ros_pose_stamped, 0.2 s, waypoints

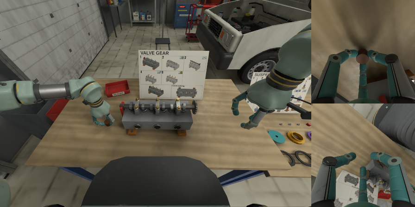R 336 -308 1089, 0 0 -100, -5 100 0, 40, tips 0 -28 146, 25 14 147, -24 14 147. L 461 266 879, 0 0 -100, 100 8 0, 29, tips 0 21 147, 20 -12 148, -20 -12 147. Base. Head 0 48. Camera 104 0 1422, 67 0 -74, 0 -100 0
right_pose: {position: {x: 0.3357, y: -0.3076, z: 1.0892}, orientation: {x: 0.026, y: -1.000, z: 0.000, w: 0.000}}
right_gripper: {position: 0.0400}
right_thumb: {thumb_x: 0.0000, thumb_y: -0.0279, thumb_z: 0.1464}
right_index: {index_x: 0.0247, index_y: 0.0141, index_z: 0.1466}
right_middle: {middle_x: -0.0242, middle_y: 0.0136, middle_z: 0.1466}
left_pose: {position: {x: 0.4611, y: 0.2656, z: 0.8786}, orientation: {x: 0.677, y: 0.736, z: 0.002, w: 0.001}}
left_gripper: {position: 0.0291}
left_thumb: {thumb_x: 0.0000, thumb_y: 0.0207, thumb_z: 0.1474}
left_index: {index_x: 0.0196, index_y: -0.0120, index_z: 0.1476}
left_middle: {middle_x: -0.0205, middle_y: -0.0124, middle_z: 0.1469}
base: {forward: 0.0000, left: 0.0000, turn_left: 0.000}
head: {pan: -0.002, tilt: 0.836}

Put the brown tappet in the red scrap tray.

right_pose: {position: {x: 0.3357, y: -0.3074, z: 1.0893}, orientation: {x: 0.026, y: -1.000, z: 0.000, w: 0.000}}
right_gripper: {position: 0.0402}
right_thumb: {thumb_x: 0.0000, thumb_y: -0.0279, thumb_z: 0.1465}
right_index: {index_x: 0.0239, index_y: 0.0135, index_z: 0.1462}
right_middle: {middle_x: -0.0240, middle_y: 0.0136, middle_z: 0.1466}
left_pose: {position: {x: 0.4612, y: 0.2674, z: 0.8983}, orientation: {x: 0.677, y: 0.736, z: 0.002, w: 0.001}}
left_gripper: {position: 0.0127}
left_thumb: {thumb_x: 0.0000, thumb_y: 0.0117, thumb_z: 0.1434}
left_index: {index_x: 0.0086, index_y: -0.0040, index_z: 0.1416}
left_middle: {middle_x: -0.0105, middle_y: -0.0064, middle_z: 0.1419}
base: {forward: 0.0001, left: 0.0000, turn_left: 0.000}
head: {pan: -0.003, tilt: 0.834}
